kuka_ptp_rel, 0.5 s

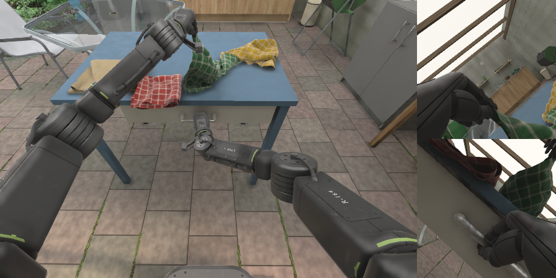R joints 58 2 -94 50 -36 -45 115, 697 51 696, 70 11 -71, 70 12 71, 0, tips 13 38 102, 18 43 105, 3 35 102, -10 38 102, -24 41 92. L joints 75 16 -57 67 13 -36 48, 783 49 1019, 72 -18 -67, -65 16 -74, 0, tips 13 -38 105, 20 -41 105, 4 -39 106, -11 -38 102, -23 -39 92. Torso joints 587. Base. Head 0 50. Camera 134 1 1253, 64 0 -77, 0 -100 0

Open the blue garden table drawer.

R: PTP_REL {A1 -1.59, A2 4.79, A3 -0.68, A4 12.41, A5 1.15, A6 -7.37, A7 -3.79}
R: SET_thumb({thumb_x -0.2, thumb_y -0.6, thumb_z 1.2})
R: SET_index({index_x -0.3, index_y -2.0, index_z -0.5})
R: SET_middle({middle_x -0.4, middle_y -0.9, middle_z 0.4})
L: PTP_REL {A1 -0.09, A2 0.11, A3 0.05, A4 0.33, A5 -0.11, A6 -0.15, A7 0.08}
